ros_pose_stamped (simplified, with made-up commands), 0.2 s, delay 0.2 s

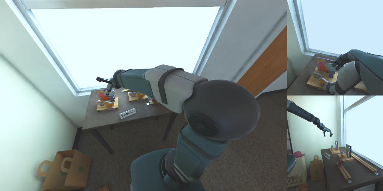R 512 286 245, 5 54 -84, 99 -15 -4, 52, tips 15 13 124, 24 80 125, 6 80 125. Camera 19 156 664, 69 -15 -71, -21 -98 0
pose: {position: {x: 0.5115, y: 0.2859, z: 0.2453}, orientation: {x: -0.730, y: -0.622, z: -0.203, w: 0.199}}
gripper: {position: 0.0519}
thumb: {thumb_x: 0.0150, thumb_y: 0.0131, thumb_z: 0.1243}
index: {index_x: 0.0238, index_y: 0.0800, index_z: 0.1254}
middle: {middle_x: 0.0064, middle_y: 0.0801, middle_z: 0.1248}

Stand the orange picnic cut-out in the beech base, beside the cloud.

finished: true
